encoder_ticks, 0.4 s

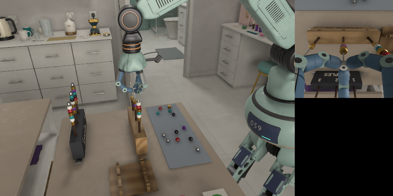R joints 21 30 78 4 64 -66, 523 -204 194, 0 0 -100, 73 69 0, 10, tips 0 -13 132, 11 6 131, -11 6 131. Torso joints 254. Base. Camera 816 456 562, -41 -78 -48, -88 48 -3
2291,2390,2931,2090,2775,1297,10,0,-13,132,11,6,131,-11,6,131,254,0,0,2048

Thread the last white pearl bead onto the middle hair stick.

2291,2397,2936,2091,2764,1296,0,0,-9,129,5,2,127,-5,3,128,254,0,0,2048
